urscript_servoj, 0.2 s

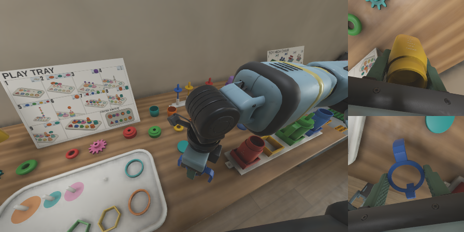R joints 133 31 -95 130 100 -85 43, 351 -92 950, 1 -1 -100, 82 -58 2, 61. L joints 138 62 -107 54 98 -95 -46, 543 608 984, 1 -1 -100, 61 79 0, 54. Torso joints 381. Base. Head -7 43. Camera 206 -10 1288, 73 -9 -68, -12 -99 0
servoj([2.3218, 0.5380, -1.6531, 2.2651, 1.7505, -1.4841, 0.7540]) # right
rq_move(113) # right
servoj([2.4045, 1.0810, -1.8690, 0.9412, 1.7061, -1.6495, -0.8094]) # left
rq_move(131) # left
set_torso([0.381])
set_base([0.000, 0.000, 0.0000])
set_head([-0.1218, 0.7514])

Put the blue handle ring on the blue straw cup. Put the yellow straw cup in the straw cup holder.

servoj([2.4108, 0.5810, -1.6272, 2.2476, 1.8501, -1.5084, 0.6131]) # right
rq_move(123) # right
servoj([2.5389, 1.0767, -1.8774, 1.0217, 1.7048, -1.7652, -0.6625]) # left
rq_move(145) # left
set_torso([0.378])
set_head([-0.1219, 0.7533])
